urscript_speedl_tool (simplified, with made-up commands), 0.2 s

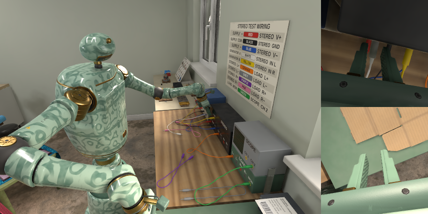R -38 548 337, 40 91 -6, -15 0 -99, 23. L 305 596 1187, 39 92 4, 7 2 -100, 23. Base. Camera 707, -3 41 91, 100 7 0

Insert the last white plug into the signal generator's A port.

right: speedl(in_tool([0.000, 0.000, 0.000, 0.00, 0.00, 0.00]), a=5)
right: rq_move(203)
left: speedl(in_tool([-0.061, 0.018, -0.080, -0.04, -0.01, 0.08]), a=5)
left: rq_move(201)
set_base([0.000, 0.000, 0.00])
